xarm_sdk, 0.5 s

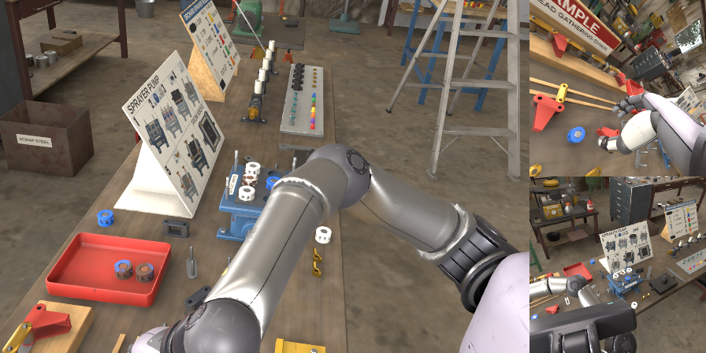R 569 -35 148, 0 -1 -100, 55 -83 1, 44, tips 13 11 104, 20 67 105, 5 67 105, -8 34 55. Base. Camera 560 324 677, -23 -82 -52, -97 22 8
arm.set_servo_cartesian([568.8, -34.6, 147.7, 179.5, 0.1, 33.7])
arm.set_gripper_position(463)
arm.move_thumb(12.6, 10.9, 104.3)
arm.move_index(20.1, 67.4, 105.1)
arm.move_middle(5.0, 67.4, 104.9)
arm.move_ring(-8.2, 33.6, 55.3)
base.move(0.0, 0.0, 0.0)

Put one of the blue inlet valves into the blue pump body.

arm.set_servo_cartesian([568.1, -32.3, 63.5, 179.9, -0.2, 34.2])
arm.set_gripper_position(465)
arm.move_thumb(12.6, 10.7, 104.3)
arm.move_index(20.0, 67.2, 105.1)
arm.move_middle(5.0, 67.5, 104.9)
arm.move_ring(-8.1, 33.6, 55.4)
base.move(-0.1, -0.1, 0.0)
